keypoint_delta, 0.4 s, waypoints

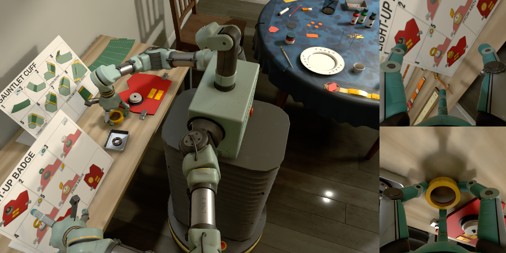R -348 1056 897, 0 100 0, 24 0 97, 64, tips 0 -39 144, 35 20 144, -35 20 144. L -395 891 338, -61 66 44, 73 24 64, 142, tips 0 82 147, 71 -41 147, -71 -41 147. Base. Camera 1876, -1 78 62, 100 1 0

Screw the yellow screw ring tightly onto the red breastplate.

R505449506503499515496499487t500527490i466480483m534480483 L500500500500500500500500500 B500500500
